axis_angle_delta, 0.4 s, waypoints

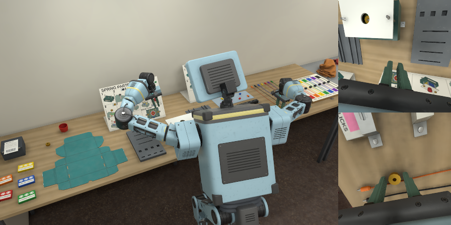R 527 -626 816, -1 0 -100, 98 20 0, 40. L 473 323 1018, -1 -25 -97, 0 97 -25, 12. Base. Camera -971 548 2002, 80 -17 -58, -22 -98 -1

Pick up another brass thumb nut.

right position: 0.0 0.0 0.0; rotation: 0.59 -0.81 -0.06 0.1; gripper: 1.4
base: 0.0 0.0 0.0
